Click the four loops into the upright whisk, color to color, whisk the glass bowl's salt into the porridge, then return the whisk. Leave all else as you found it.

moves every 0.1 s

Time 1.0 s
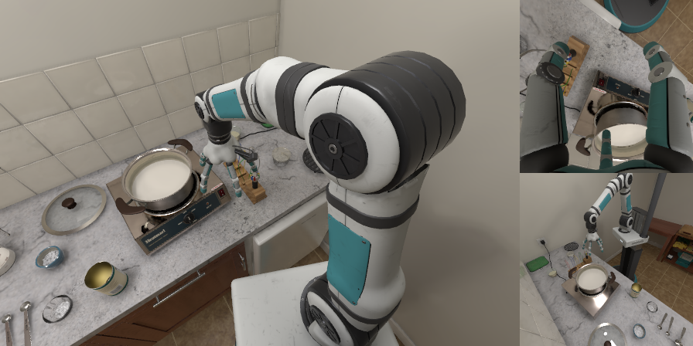C552 R470644364500600500402500482158t500410647i585472647m553573647r447573647l415472647e523535290

R501499499
Ri502499499l498499499
Ri510497495l490497495
Ri519494489l481494489
Ri518494489l482494489
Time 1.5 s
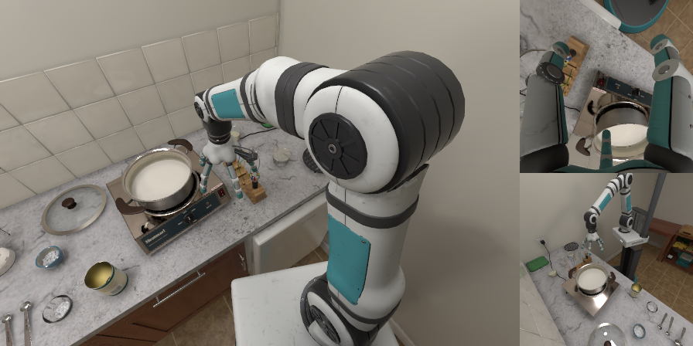C552 R470644364500600500402500482158t500410647i598468640m553573647r447573647l402468640e523535290

Ri516495489l484495489
Ri512496491l488496491
Ri507498494l493498494
Ri504499496l496499496
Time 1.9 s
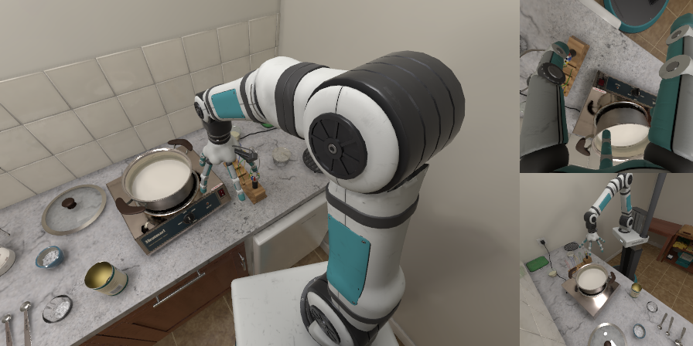C552 R470644364500600500402500482158t500410647i611464631m553573647r447573647l389464631e523535290

hold
R498499504500503500500t500504500m498497500r502497500
R491499513500509500500t500507500m496494500r504494500
R485500520500513500500t500510500m494492500r506492500
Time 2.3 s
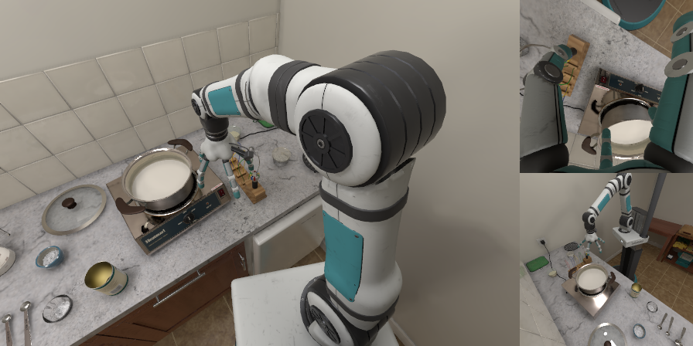C552 R468644367500600500401500488156t500414647i612464629m551570647r449570647l388464629e521536293

R482500525500516500500t500510500m494492500r506492500
R481499526500517500500t500509500m494491500r506491500
R481499526501517501500t500507500m494491500r506491500
R481499526501517501500t500505500m494491500r506491500
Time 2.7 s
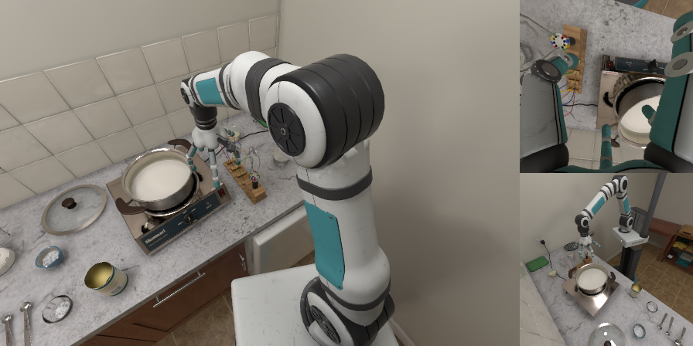C552 R458644379500600500401500516128t500427647i613464629m542558647r458558647l387464629e514541302

R481499526500517500500t500505500m493491500r507491500
R482499524500516500500t500506500m493491500r507491500
R485499520501513500500t500507500m493491500r507491500
R491499513501509501500t500508500m493491500r507491500
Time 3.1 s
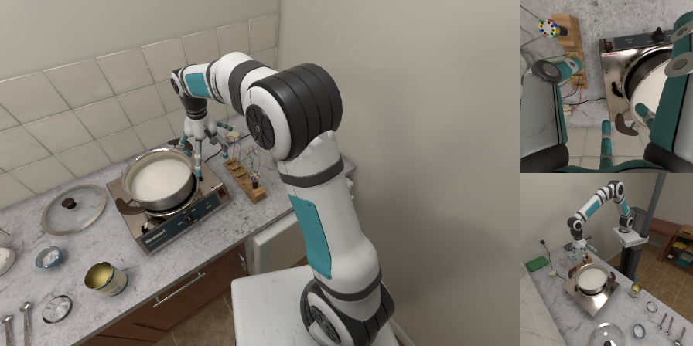C552 R450644389501600500407501537106t500434647i613464629m534547647r466547647l387464629e508547310

Rt500508500m493491500r507491500
Rt500509500m493491500r507491500
Rt500508500m493490497r507490497
Rt500508500m493490493r507490493
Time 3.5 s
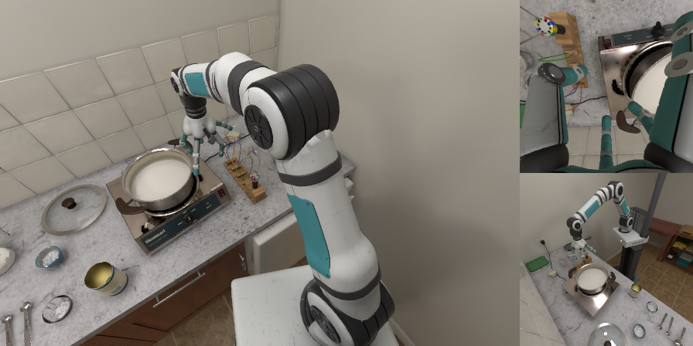C552 R450644390500600500408500539080t500444647i613464629m526536646r474536646l387464629e507548312

Rt500509499m493490489r507490489
Rt500511499m494491488r506491488
R502498499t500511496m494492492r506492492
Rt500511492m494492496r506492496
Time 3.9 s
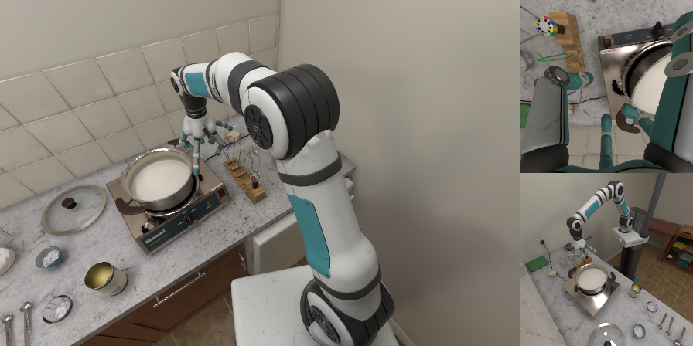C552 R450644390500600500408500539056t500455646i613464629m519526634r481526634l387464629e507548311

R502498498t500511489m494491499r506491499
Rt500511490m494491500r506491500
Rt500511494m494491500r506491500
Rt500509497m497496500r503496500
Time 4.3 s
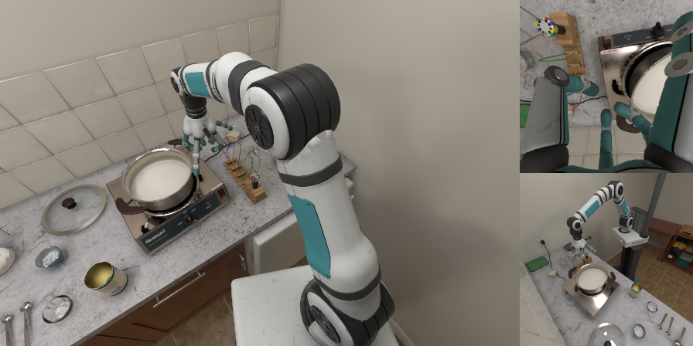C552 R450644389500600500408500539028t500471633i613464629m511515633r489515633l387464629e507548311

Rt500507499m497496499r503497499
Rt500505499
Rt500506500
R502498499t500505500
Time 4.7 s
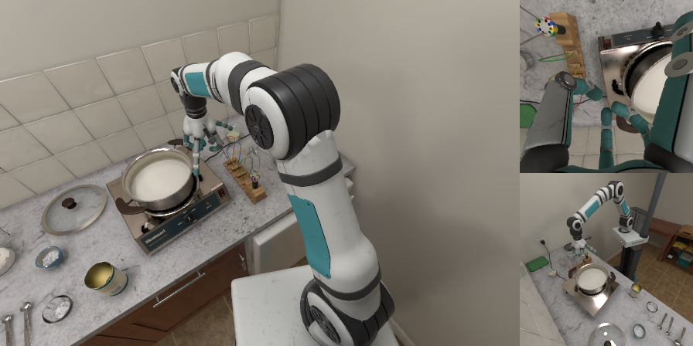C552 R450644389500600500408500539019t500479633i613464629m509512632r491513632l387464629e507548311

R502494499t500505500r500499500e499496501
R501488499t500505500e499490501
R501482499t500503498i500500501m498498498r502497498l500500501e498484501
R501478499t500501500m500500501r501500500e499481501
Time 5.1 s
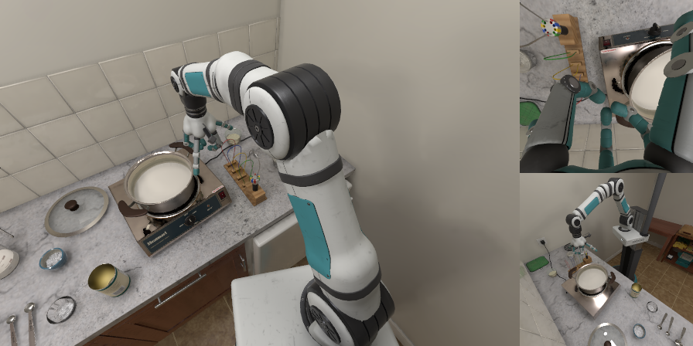C552 R450644389500600500408500539014t500484632i613463629m508511632r491512632l387463629e507549311

R502473499t500501500e499479500
R502474499m501501501r499501501e499480500
R501477499e499481501
R501479499e499481501
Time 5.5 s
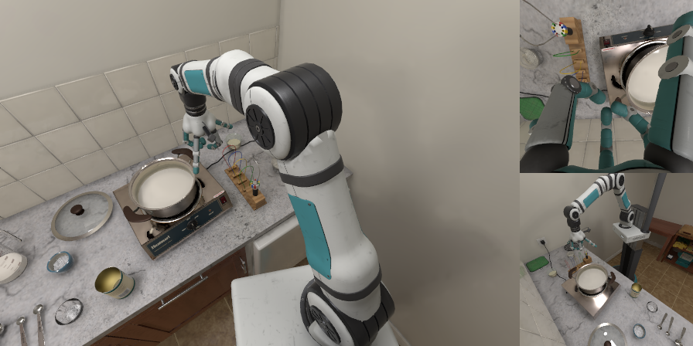C552 R450642390500600500408500539014t500485632i613464630m509512633r491512632l387464630e507549311

R501480499e499481501
R502480499e499481501
R502480499i500500499l500500499e499481501
R502479499e499481501
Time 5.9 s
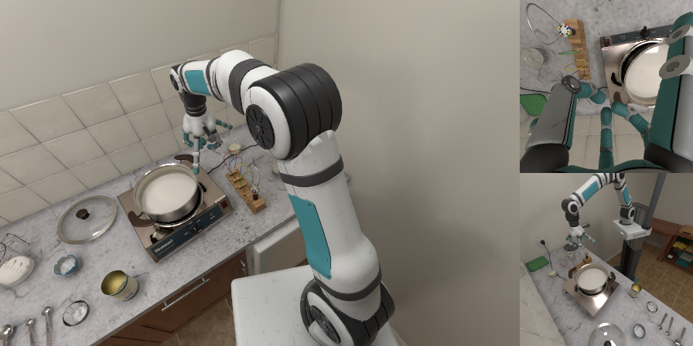C552 R450642390500600500408500539014t500485632i612464630m509512633r491512632l388464630e507548311

R501479499e499481501
R501478499e499481501
R501479499i500500501l500500501e499481501
R502480499e499481501
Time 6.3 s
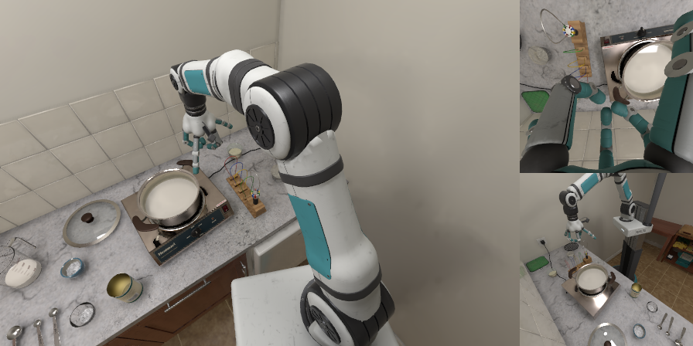C552 R450642390500600500408500539014t500485632i613463629m509512633r491512632l387463629e507549311

R502479499i500500501l500500501e499481501
R502480499e499481501
R502479499e499481501
R501481499i501500499l499500499e498482502
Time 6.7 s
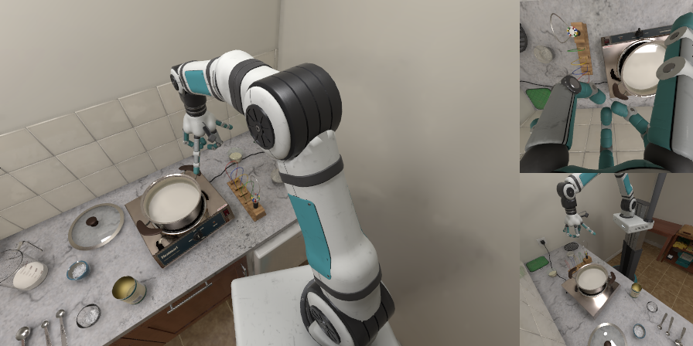C552 R450642390500600500408500539014t500485632i612464630m509512633r491512632l388464630e507549311

R501486499e498483502
R502492499e498490502
R502497499i502499498l498499498
hold
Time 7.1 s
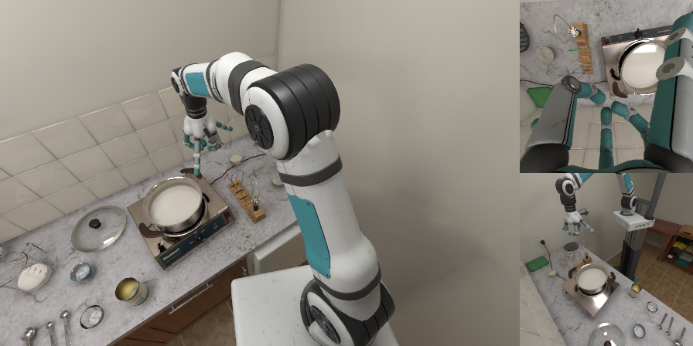C552 R450644390500600500408500539014t500485632i612464630m509512633r491512632l388464630e507548311

hold
Ri500500499l500500499
hold
B502496500
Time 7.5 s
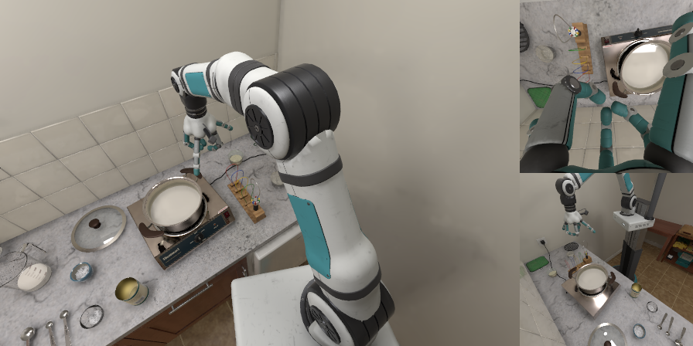C552 R450644390500600500408500539014t500485632i612464629m509512633r491512632l388464629e507548311

B507486500
Ri500500501l500500501 B515472500
B521461500
Ri500500501l500500501 B524455501
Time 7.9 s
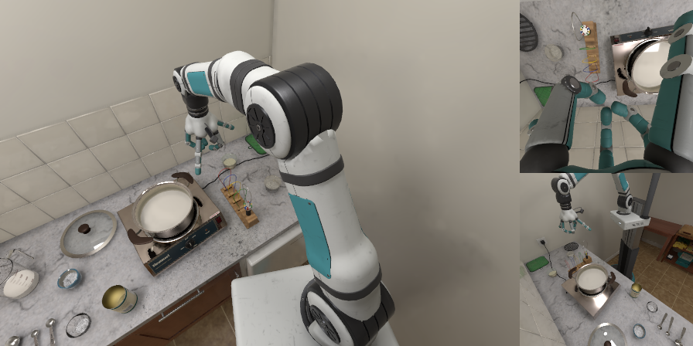C552 R452644390500600500408500539014t500485632i613463629m509512633r491512632l387463629e507548310

B524455501
B521461500
Ri501500499l499500499 B514473500
B506488500
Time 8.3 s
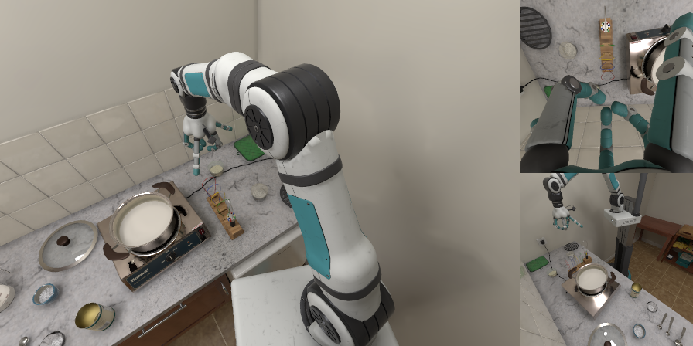C552 R449644389499600500408499539014t500485632i612464630m509512633r491512632l388464630e505548309

hold
Ri502499498l498499498
hold
hold
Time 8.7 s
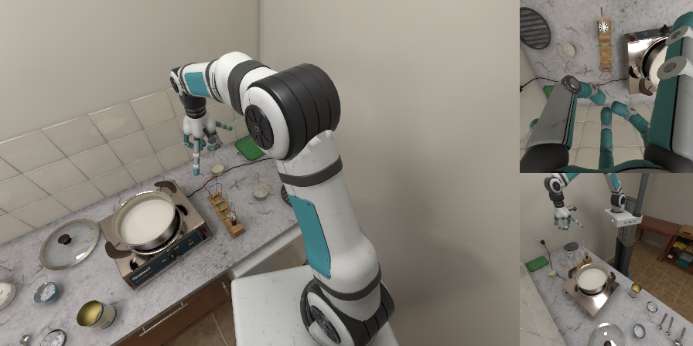C552 R450644390500600500408500539014t500485632i612464630m509512633r491512632l388464630e508548312

Ri500500499l500500499
hold
hold
hold
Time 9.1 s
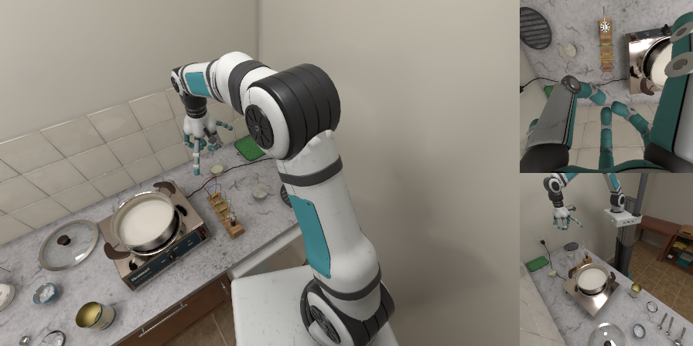C552 R450644390500600500408500539014t500485632i612464629m509512633r491512632l388464629e507548311

Ri500500501l500500501
R502500499
R502507499500502500500i500500501l500500501
R501518499501506499500
